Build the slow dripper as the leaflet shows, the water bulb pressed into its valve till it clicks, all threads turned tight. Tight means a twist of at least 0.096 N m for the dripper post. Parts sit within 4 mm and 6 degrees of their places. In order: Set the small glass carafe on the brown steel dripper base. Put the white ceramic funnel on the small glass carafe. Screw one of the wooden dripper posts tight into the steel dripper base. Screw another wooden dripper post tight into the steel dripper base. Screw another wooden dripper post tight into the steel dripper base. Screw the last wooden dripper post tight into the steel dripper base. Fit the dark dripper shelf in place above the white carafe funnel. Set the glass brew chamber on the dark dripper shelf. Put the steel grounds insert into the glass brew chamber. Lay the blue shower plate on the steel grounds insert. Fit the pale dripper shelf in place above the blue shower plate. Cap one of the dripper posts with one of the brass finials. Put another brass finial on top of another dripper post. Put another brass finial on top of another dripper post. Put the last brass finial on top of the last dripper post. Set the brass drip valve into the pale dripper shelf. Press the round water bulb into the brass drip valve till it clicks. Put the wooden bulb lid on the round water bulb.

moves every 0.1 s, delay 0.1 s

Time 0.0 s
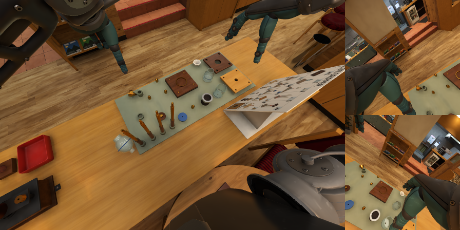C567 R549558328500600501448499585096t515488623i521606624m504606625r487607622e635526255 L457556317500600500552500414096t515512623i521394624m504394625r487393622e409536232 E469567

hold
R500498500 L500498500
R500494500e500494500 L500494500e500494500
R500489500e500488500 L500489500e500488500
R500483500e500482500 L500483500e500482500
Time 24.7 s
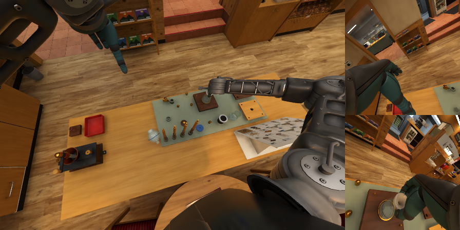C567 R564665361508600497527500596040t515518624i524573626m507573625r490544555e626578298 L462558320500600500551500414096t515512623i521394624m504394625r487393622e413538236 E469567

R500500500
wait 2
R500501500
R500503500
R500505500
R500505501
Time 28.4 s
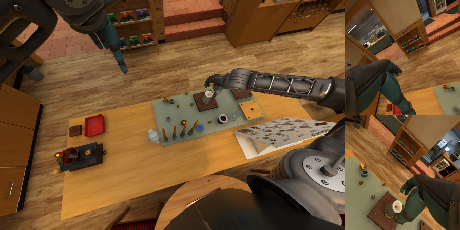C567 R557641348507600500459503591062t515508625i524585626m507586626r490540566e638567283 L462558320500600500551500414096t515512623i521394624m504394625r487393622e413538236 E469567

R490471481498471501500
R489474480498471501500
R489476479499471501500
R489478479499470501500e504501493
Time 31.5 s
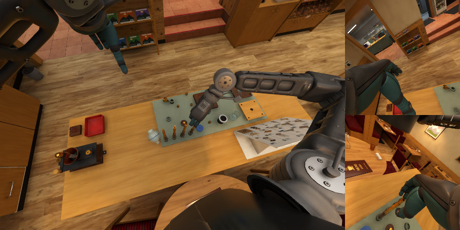C567 R531634298500600500428500430033t515523625i524571626m507570626r490540566e630572294 L462559320500600500551500414096t515512623i521394624m504394625r487393622e413538236 E469567

R500504500i500499500m500499500
Rt500501500
Ri500501500
Rt500504501i500494500m500494500
Rt500505500
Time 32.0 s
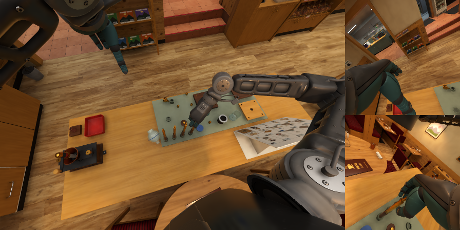C567 R532637298500600500428500430028t515525624i524568626m507568626r490540566e630573294 L462559320500600500551500414096t515512623i521394624m504394625r487393622e413538236 E469567

Rt500506500i500494500m500494500
Rt500506500i500493500m500494500
Rt500505500i500494500m500494500
Rt500505500i500493500m500494500
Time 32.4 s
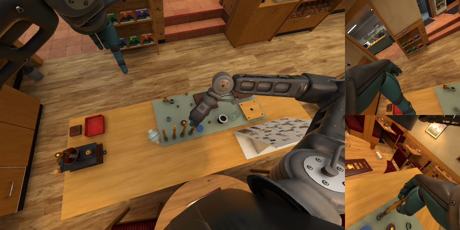C567 R532637298500600500428500430014t515531625i524560626m507561626r490540566e630573294 L462559320500600500551500414096t515512623i521394624m504394625r487393622e413538236 E469567

Rt500506499i500493499m500494499
Rt500502499i500497499m500498499
Rt501507498i499498499m499497498r500500499
Rt501512496i498497498m499495497r500500497
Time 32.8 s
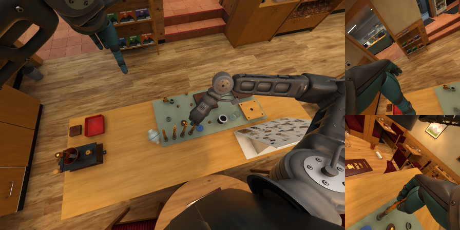C567 R532637298500600500428500430006t515534625i525554626m507556626r490540566e630573294 L462559320500600500551500414096t515512623i521394624m504394625r487393622e413538236 E469567

Rt501513496i498495498
Rm500494497r500500497
R500497500t500508498i499496499m500495498r500500497
R500486500
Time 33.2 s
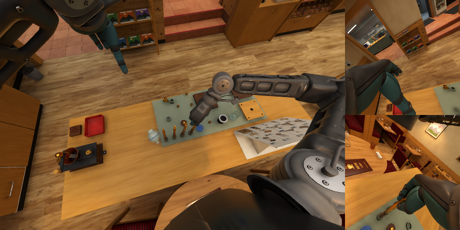C567 R532637298500600500428500430004t515536624i524555625m506556625r490540563e630573294 L462559320500600500551500414096t515512623i521394624m504394625r487393622e413538236 E469567

R500473501r500500497
R502461504500501500500
R505456510500502500500t501510497i499495498r500501497
R511462522500504500500t501511496m500494497
